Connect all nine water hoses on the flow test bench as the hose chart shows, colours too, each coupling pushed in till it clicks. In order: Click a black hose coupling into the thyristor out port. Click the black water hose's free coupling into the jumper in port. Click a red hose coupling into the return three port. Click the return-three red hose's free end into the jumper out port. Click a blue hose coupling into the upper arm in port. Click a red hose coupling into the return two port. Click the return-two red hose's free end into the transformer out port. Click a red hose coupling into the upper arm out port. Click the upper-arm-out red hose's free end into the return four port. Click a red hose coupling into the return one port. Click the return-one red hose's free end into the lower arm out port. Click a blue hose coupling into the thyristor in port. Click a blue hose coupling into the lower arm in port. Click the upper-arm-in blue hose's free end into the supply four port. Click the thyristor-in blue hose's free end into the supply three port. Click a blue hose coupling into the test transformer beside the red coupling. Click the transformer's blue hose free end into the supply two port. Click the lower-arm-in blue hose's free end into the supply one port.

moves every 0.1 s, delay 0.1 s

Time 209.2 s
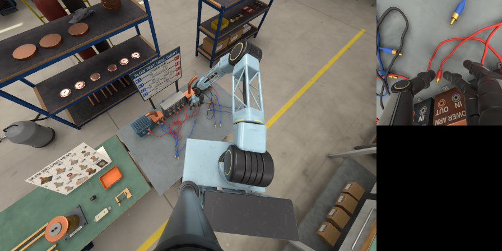C568 R522782421500600500400500491016t500479676i530564683m500519678r470570683e567612386 E505568

R495522500500512500500i500495499r500494500e490518502
R497523499500507500500i500494499r500494500e493521502
R498521499500503500500i500494499r500494499
R499513500i500494499r500495499
Ri500494498r500495499
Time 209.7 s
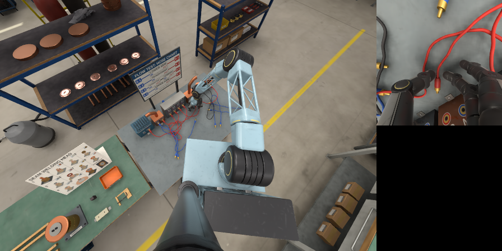C568 R520792421499600500400499503016t500479676i530555681m500519678r470562681e564621387 E505568

R501505500i500494498r500491499
Ri500494498r500488500
Ri500494498r500488500
Rt500513500i500497499m500492500r500487499
Rt500514500i500499500r500485500
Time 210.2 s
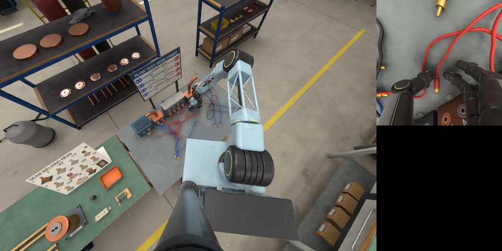C568 R520792422499600500400499503013t500481676i530546678m500517678r470556680e564621387 E505568

Rt500511500r500490500
Rt500502501r500498500
R500504499t500498501r500502500
Rt500497502r500503500
hold
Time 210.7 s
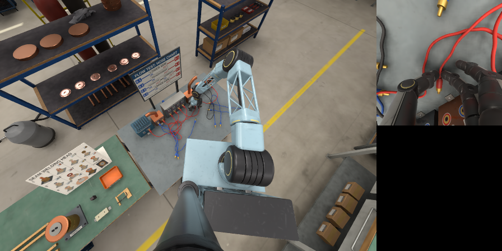C568 R520792422500600500400500503002t500488677i530546678m500514679r470550680e563621387 E505568

hold
Rr500497500
Rr500493500
Rr500491499
Rr500492499
Rr500494499
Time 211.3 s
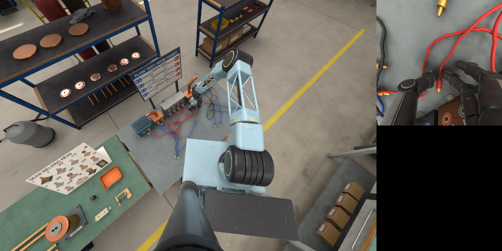C568 R520792422500600500400500503002t500488677i530546678m500514679r470546679e563621387 E505568

R502500498
R505492497
R511488494t500498501
R518488492t500501500
R523493489t500501500
